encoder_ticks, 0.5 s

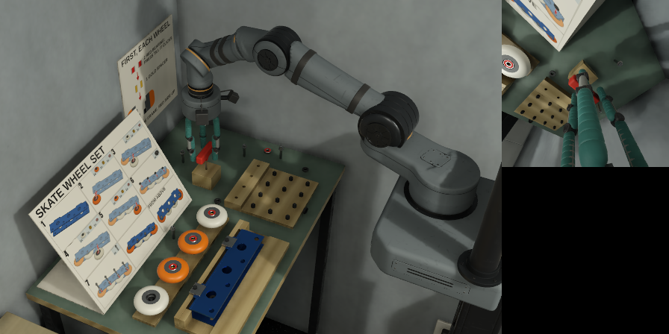R joints 21 -15 66 56 -19 69 -115, 697 -108 106, 0 0 -100, 100 1 0, 52. Torso joints 903. Base. Camera -27 1135 1304, 32 -68 -66, -90 -43 1
2284,1880,2801,2680,1830,2830,738,52,903,0,0,2048

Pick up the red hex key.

2284,1880,2801,2681,1831,2829,739,7,903,0,0,2048
